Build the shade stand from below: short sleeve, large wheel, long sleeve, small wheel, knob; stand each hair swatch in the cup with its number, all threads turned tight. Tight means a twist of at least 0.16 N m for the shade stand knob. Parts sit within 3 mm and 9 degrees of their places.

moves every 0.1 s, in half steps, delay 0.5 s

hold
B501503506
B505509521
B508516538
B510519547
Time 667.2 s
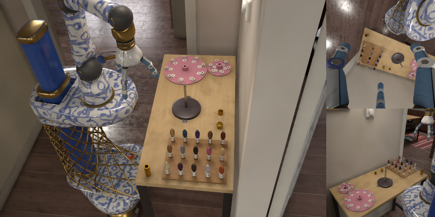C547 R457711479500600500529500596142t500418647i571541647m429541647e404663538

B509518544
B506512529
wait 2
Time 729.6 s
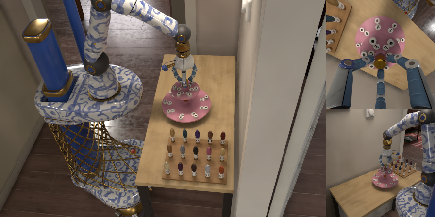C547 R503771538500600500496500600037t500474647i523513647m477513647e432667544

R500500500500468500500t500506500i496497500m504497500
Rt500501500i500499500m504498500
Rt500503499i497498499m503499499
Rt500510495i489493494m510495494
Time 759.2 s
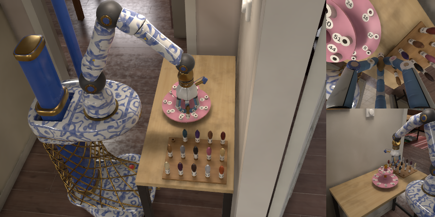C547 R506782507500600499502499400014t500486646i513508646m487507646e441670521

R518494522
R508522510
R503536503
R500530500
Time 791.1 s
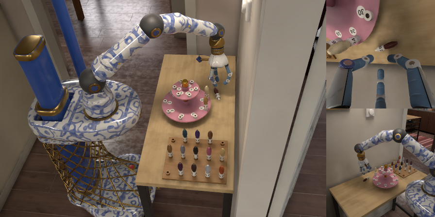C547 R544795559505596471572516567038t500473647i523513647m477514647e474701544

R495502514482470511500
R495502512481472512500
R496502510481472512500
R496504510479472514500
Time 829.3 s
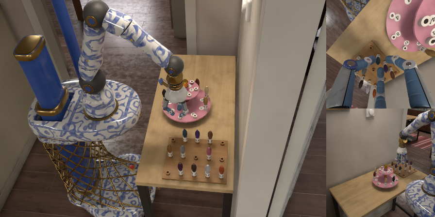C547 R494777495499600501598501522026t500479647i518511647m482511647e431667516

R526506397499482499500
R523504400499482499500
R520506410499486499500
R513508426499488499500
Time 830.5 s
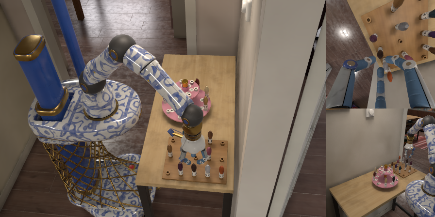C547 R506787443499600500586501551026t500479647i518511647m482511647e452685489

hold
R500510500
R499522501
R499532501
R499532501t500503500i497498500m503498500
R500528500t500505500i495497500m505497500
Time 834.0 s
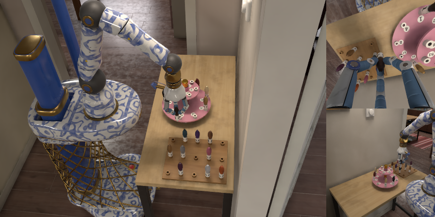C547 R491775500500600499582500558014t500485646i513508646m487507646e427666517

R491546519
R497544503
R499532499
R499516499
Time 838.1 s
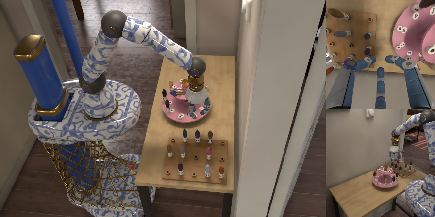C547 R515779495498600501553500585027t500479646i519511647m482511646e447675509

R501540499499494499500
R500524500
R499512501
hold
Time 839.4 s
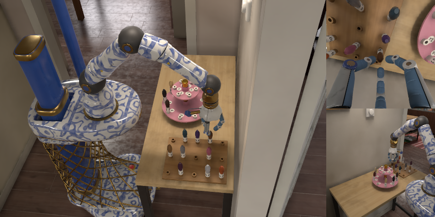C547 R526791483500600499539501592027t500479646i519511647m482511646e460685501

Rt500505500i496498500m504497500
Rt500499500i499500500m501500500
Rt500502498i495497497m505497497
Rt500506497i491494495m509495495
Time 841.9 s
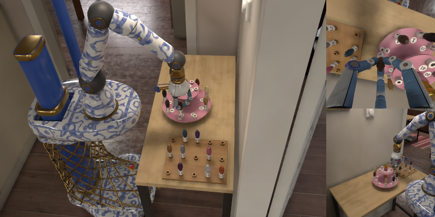C547 R496783513501600499539500592014t500485646i513507646m487508646e434668517

hold
hold
R500506500
R501512501
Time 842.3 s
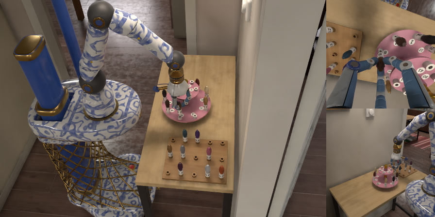C547 R495785514500600500539500592014t500485646i513507646m487508646e434668516

R501518501
R500520500
R499518499
R499516499t500506497i492495496m507495496
R500512500t500502499i497498499m503498499
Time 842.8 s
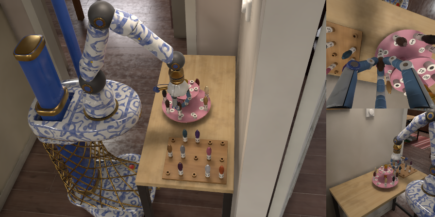C547 R495785514500600500539500592014t500485646i513507646m487508646e435668516

Rt500499500i501500500m499500500
R500502500t500499500i501501500m499501500
Rt500498500i502501500m498501500
Rt500498500i502501500m498501500
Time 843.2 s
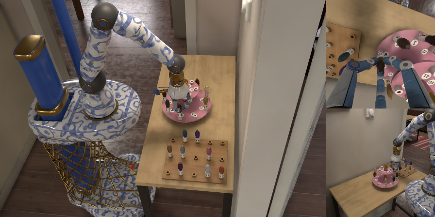C547 R495789514500600500539500592014t500485646i513507646m487508646e438669516

Rt500496500i503502500m497502500
Ri503502500
hold
Rt500499500
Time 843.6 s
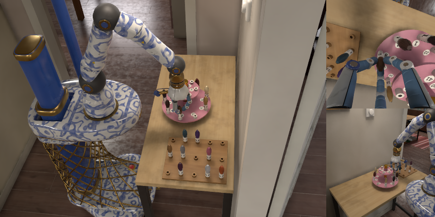C547 R495791514500600500539500592017t500484646i514508647m485508647e439670515

Ri501501500
Rm499500500
R500498500t500499500
R500490500
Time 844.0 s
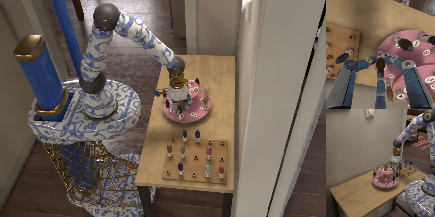C547 R495791514500600500539500592024t500480646i517509647m483510646e439670515

R499478499500498500500
R497458492500492500500
R493440481499484499500
R486440455499476499500
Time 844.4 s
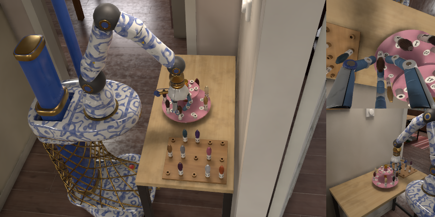C547 R495791514500600500539500592026t500479646i518511647m482510646e439670515

R481452432500474500500
R476472413500472503500
R473488405499472501500
R471500401499470501500
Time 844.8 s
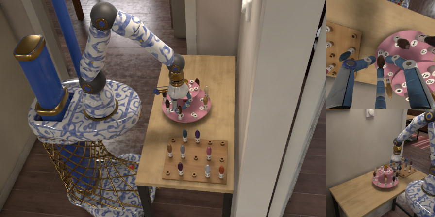C547 R495786513500600500537500593027t500478646i519511647m481510647e435668516

R472506402500470500500
R474508404500472500500
R477508406497474500500
R482512424497476500500
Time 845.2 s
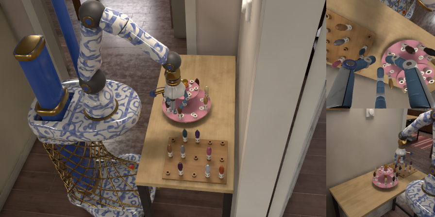C547 R491776501500600500519500598027t500478646i519511647m481510647e427666515

R489520444497480500500
R496538469497482500500
R499554486500482500500
R500550497500488500500
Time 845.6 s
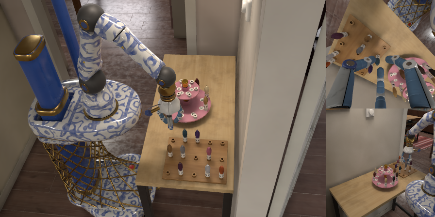C547 R485777480500600501498499600027t500478646i519511647m481510647e427667510

R500534500
R500516503
hold
R500500500
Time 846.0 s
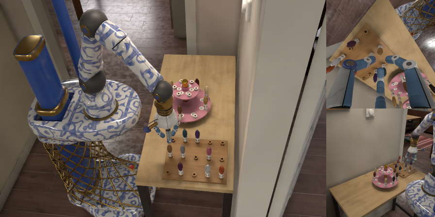C547 R483782468500600500482500598027t500478646i519511647m481510647e430669504

R500500500
hold
hold
R499510501
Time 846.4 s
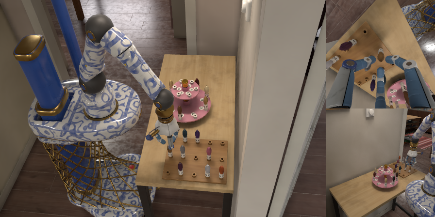C547 R483790467500600500477500597027t500478646i519511647m481510647e434671500

R499522501
R499530501
R500532500t500502500i497498500m502499500e519512493
R500528500t500504500i496497500m504498500e518510495
R500520500t500504500i495497500m504498500
R500508500t500504500i495497500m504498500
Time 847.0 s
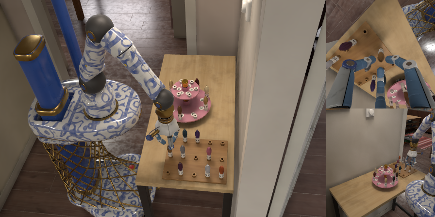C547 R483790468500600500477500597027t500478646i519511647m481510647e435671500

Rt500504500i495497500m504498500
Rt500504500i495497500m504498500
Rt500501499i496498498m503498498
Rt500504497i492496495m507496495
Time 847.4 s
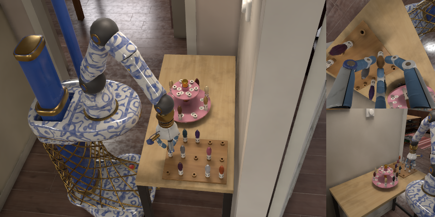C547 R483797468500600500477500597023t500480646i517509647m483510647e438673498

Rt500508495i489494492m511494493
R500498500
R500488500t500508497i490494495
R500474503
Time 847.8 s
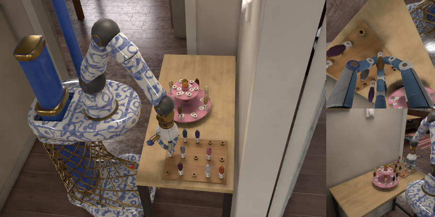C547 R483798468500600500477500597016t500484647i513507648m486508647e439674498

R505456515i490494495
R512442532
R524444557
R538454577
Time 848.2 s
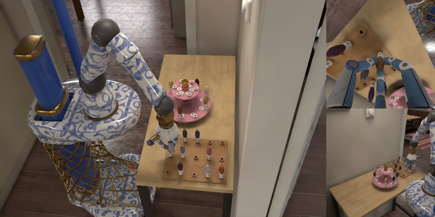C547 R483798468500600500477500597014t500484646i512507646m487507646e439674498

R547466588
R551476589
R554480589
R556482591
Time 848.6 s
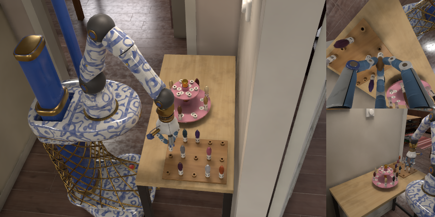C547 R484789471500600500477500597014t500484646i512507646m487507646e434670502

R560482589
R561482585
R555486571
R545492554
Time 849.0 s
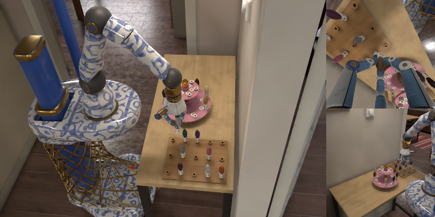C547 R493782488500600499477501597014t500484646i512507646m487507646e433668510

R530514532
R519532515
R507538504
R500530500501500499500
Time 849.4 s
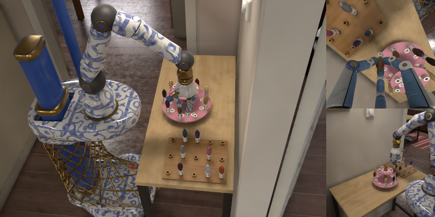C547 R505778507499600499477501597014t500484646i512507646m487507646e438670514

R499516499
R500506500
hold
R500500500
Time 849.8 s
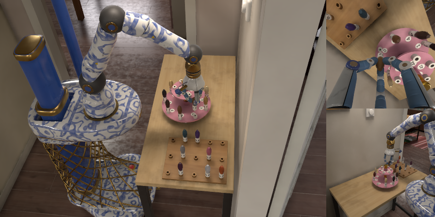C547 R512780515499600499477501597014t500484646i512507646m487507646e445673515

hold
hold
R499506499m509494495
R497512497499500499500
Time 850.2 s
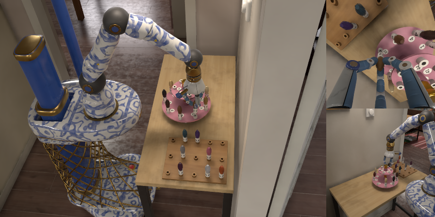C547 R512784515500600500477500597014t500484646i512507646m487507646e447674514

R499516499
R500518500
R499518499
R497516497t500506497i492495496m507496497
R499512499t500502499i497498499m502499499
R500506500t500499500i501500500m499500500
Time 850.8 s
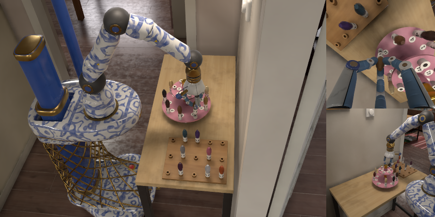C547 R512786515500600499477501597014t500484646i512507646m487507646e447674514

R500502500t500499500i501501500m499501500
Rt500498500i502501500m499501500
Rt500498500i502501500m498501500
Rt500497500i503502500m497502500
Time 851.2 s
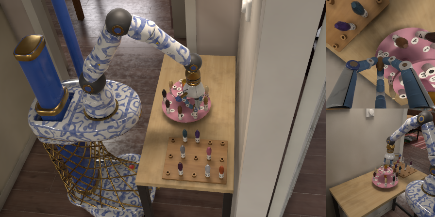C547 R512789514501600499477501597014t500484646i512507646m486507646e449675514

Ri504503500m498501500
Ri504502500m498501500
Rt500499500m499501500
hold
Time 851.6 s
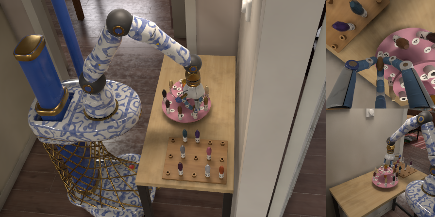C547 R512790514501600499477501597018t500482646i513508647m485508646e449675514

R500490500
R500478500
R505460486500506500500
R511446467500516500500
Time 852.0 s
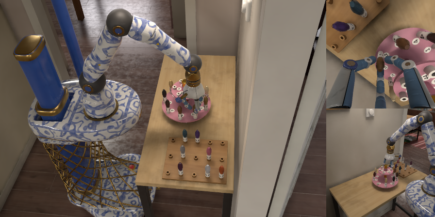C547 R512790514501600499477501597024t500479646i517510647m482510646e449675514

R520446440500522500500
R527460417500524500500
R532478402501524501500
R532494399501526501500
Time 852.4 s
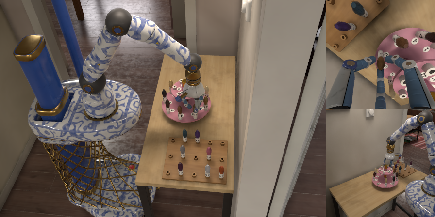C547 R512788514501600499477501597026t500479646i519510647m482510646e448675514

R532506399500526500500
R530512398499526499500
R529518397499526499500
R527522398499526499500
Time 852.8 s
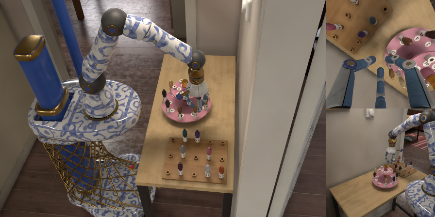C547 R516778503501600499491501600026t500479646i519510647m482510646e446674511

R527522398500524500500
R527520398500524500500
R525516398499526499500
R525510398499526499500
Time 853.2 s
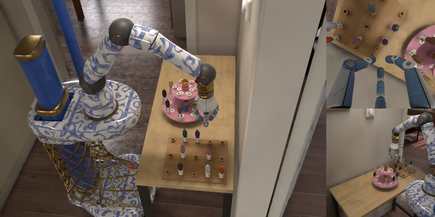C547 R522778482500600500510500600026t500479646i519510647m482510646e453680503

R518502411499522499500
R513496429499518499500
R508504453499514499500
R503520476499510499500
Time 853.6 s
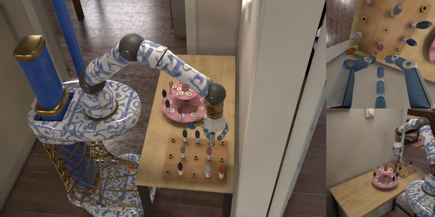C547 R528783460499600500528500596026t500479646i519510647m482510646e461690493

R500530492500508500500
R499528499
R500522500
hold
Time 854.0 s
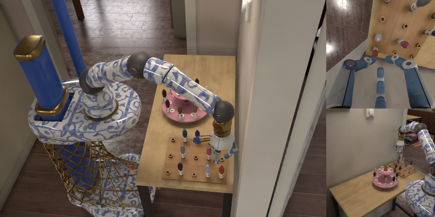C547 R532783442499600500543500590026t500479646i519510647m482510646e466701484

hold
hold
hold
R501510501
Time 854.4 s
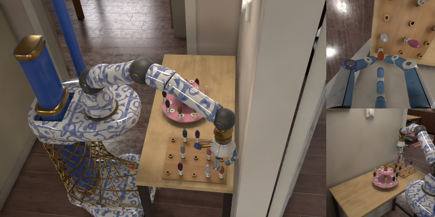C547 R533788438499600500548500588026t500479646i519510647m482510646e468705482

R501522501
R501530501
R500532500t500502500i497499499m502499500
R499528501t500504500i495498500m504498500
R500520500t500504500
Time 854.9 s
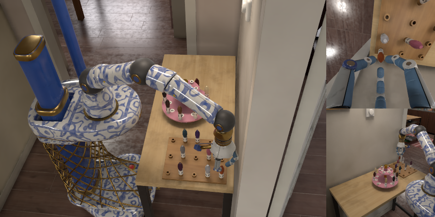C547 R533790439500600500548500588026t500479646i519510647m482510646e468706482

Rt500504500i496498500m504498500
R500502500t500504500i495497500m504498500
Rt500504500i495497500m504498500
Rt500501499i497498498m503498498
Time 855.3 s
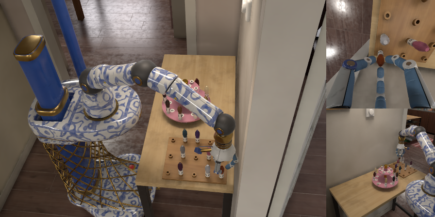C547 R533795439500600500548500588026t500479646i518510647m482510646e469708481

Rt500504497i493496495m507496496
Rt500507496i491494494m509495494
R500498500i491495495
R500488500
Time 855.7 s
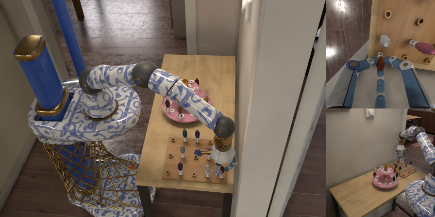C547 R533798439500600500548500588016t500484647i513508647m486508647e469709481

R500474503
R499458516500502500500i491495495
R499446534500506500500t500507497m509495496
R497444560500508500500i490495495e488446546
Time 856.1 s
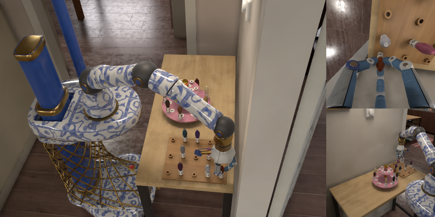C547 R533798439500600500548500588014t500484646i513507646m487507646e469709481

R493448582500510500500
R489454595500510500500t500508497m510495495
R487460598501510501500
R485464600501510501500
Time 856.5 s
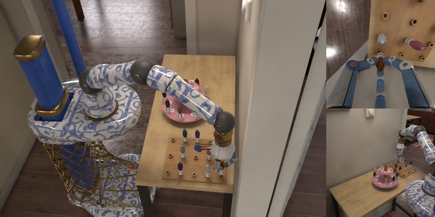C547 R533792441500600500549500587014t500484646i513507646m487507646e468706482

R484466601501512501500
R482466600501512501500
R482468600501510501500
R481470601501510501500
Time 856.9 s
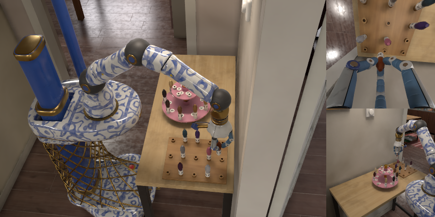C547 R531781458501600499555500583014t500485646i512507646m487507646e464693493

R478472602501510501500
R477474600501510501500
R477474600501510501500
R475474602501510501500
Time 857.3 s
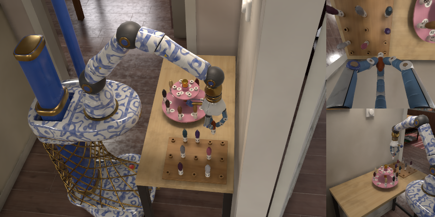C547 R528774479501600500562500579014t500485646i512507646m487508646e458683505

R475476602501510501500
R474478603501510501500
R473480602501510501500
R471482601501510501500
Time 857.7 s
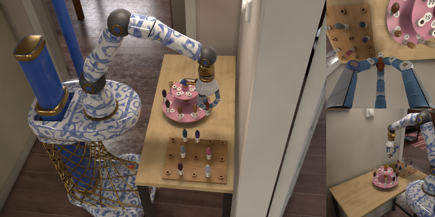C547 R523769501500600500568500574014t500485646i512507646m487508646e450676514

R471486601501510501500
R468490601501512501500
R465494601500512500500
R462506598500510500500
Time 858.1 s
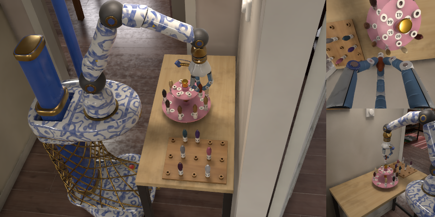C547 R518764522500600500573500568014t500485646i512507646m487508646e443671522

R463522591501510501500m509493495
R467546572501510501500
R474570549501510501500
R481582526503508500500
